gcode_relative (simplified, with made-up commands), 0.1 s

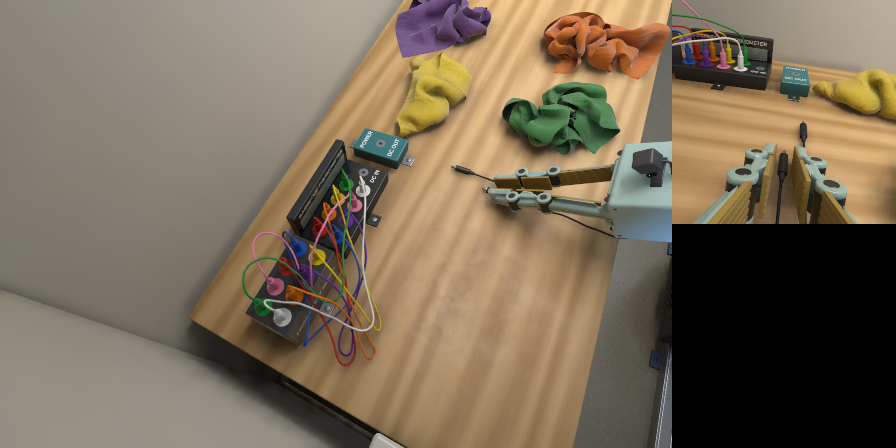R 801 371 26, 87 -1 -50, -1 -100 0, 20. Base. Camera 822 806 615, 34 -36 -87, -87 -47 -14

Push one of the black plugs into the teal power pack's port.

G91 G1 X0.1 Y0.0 Z-0.4 A0.4 B0.5 C0.0 S0.0
